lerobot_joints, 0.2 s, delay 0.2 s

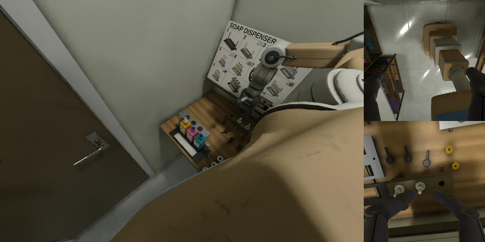R joints 103 97 -124 105 -70 -7 107, 201 -565 1045, 0 -1 -100, 98 -18 0, 23, tips 0 -20 146, 0 20 147. L joints 143 20 -122 96 -84 57 -119, 331 229 1367, -18 0 -98, 0 -100 0, 126, tips 0 75 146, 0 -74 147. Torso joints 727. Base. Head -40 55. Camera 69 -49 1586, 44 -37 -82, -64 -77 0
{"right_j1.pos": 103.1, "right_j2.pos": 97.1, "right_j3.pos": -123.9, "right_j4.pos": 104.7, "right_j5.pos": -69.9, "right_j6.pos": -7.2, "right_j7.pos": 107.4, "right_grip.pos": 19, "right_thumb_x.pos": 0.0, "right_thumb_y.pos": -20.1, "right_thumb_z.pos": 145.7, "right_index_x.pos": 0.0, "right_index_y.pos": 19.8, "right_index_z.pos": 146.9, "left_j1.pos": 143.1, "left_j2.pos": 20.3, "left_j3.pos": -122.2, "left_j4.pos": 95.7, "left_j5.pos": -83.7, "left_j6.pos": 56.9, "left_j7.pos": -119.0, "left_grip.pos": 100, "left_thumb_x.pos": 0.0, "left_thumb_y.pos": 74.6, "left_thumb_z.pos": 146.0, "left_index_x.pos": 0.0, "left_index_y.pos": -74.0, "left_index_z.pos": 146.6, "t1.pos": 727.0, "forward.pos": 0.0, "left.pos": 0.0, "turn_left.pos": 0.0, "pan.pos": -40.0, "tilt.pos": 54.9}

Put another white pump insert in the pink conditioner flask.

{"right_j1.pos": 100.5, "right_j2.pos": 97.8, "right_j3.pos": -126.7, "right_j4.pos": 99.2, "right_j5.pos": -64.2, "right_j6.pos": -5.4, "right_j7.pos": 105.5, "right_grip.pos": 19, "right_thumb_x.pos": 0.0, "right_thumb_y.pos": -20.6, "right_thumb_z.pos": 145.8, "right_index_x.pos": 0.0, "right_index_y.pos": 19.6, "right_index_z.pos": 146.9, "left_j1.pos": 143.1, "left_j2.pos": 20.3, "left_j3.pos": -122.2, "left_j4.pos": 95.7, "left_j5.pos": -83.7, "left_j6.pos": 56.9, "left_j7.pos": -119.0, "left_grip.pos": 100, "left_thumb_x.pos": 0.0, "left_thumb_y.pos": 74.6, "left_thumb_z.pos": 146.0, "left_index_x.pos": 0.0, "left_index_y.pos": -74.0, "left_index_z.pos": 146.6, "t1.pos": 727.1, "forward.pos": 0.0, "left.pos": 0.0, "turn_left.pos": 0.0, "pan.pos": -39.9, "tilt.pos": 54.9}
